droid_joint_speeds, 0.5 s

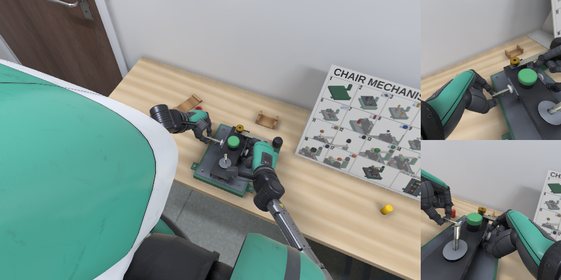R joints 12 38 -50 97 -22 -22 90, 475 -74 869, 33 46 -83, 93 0 37, 18, tips 15 24 124, 15 70 125, 7 44 74, -10 40 66, -21 39 60. L joints 22 32 -49 97 18 -51 60, 475 64 871, 0 -33 -94, -100 -3 1, 3, tips 16 -35 124, 16 -59 126, 7 -45 63, -10 -43 56, -22 -42 51. Torso joints 398. Base. Camera 9 -166 1664, 49 23 -84, 41 -91 -1

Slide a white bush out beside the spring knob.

[0.00, 0.00, 0.00, 0.00, 0.00, 0.00, 0.00, 0.81, 0.000, 0.000, 0.000, 0.000, 0.000, 0.000, 0.000, 0.000, 0.000, 0.000, 0.000, 0.000, 0.000, 0.000, 0.000, -0.03, 0.12, 0.05, 0.04, 0.11, 0.05, -0.05, 1.00, 0.000, 0.000, 0.000, 0.000, 0.000, 0.000, 0.000, 0.000, 0.000, 0.000, 0.000, 0.000, 0.000, 0.000, 0.000, 0.000, 0.000, 0.000, 0.000]
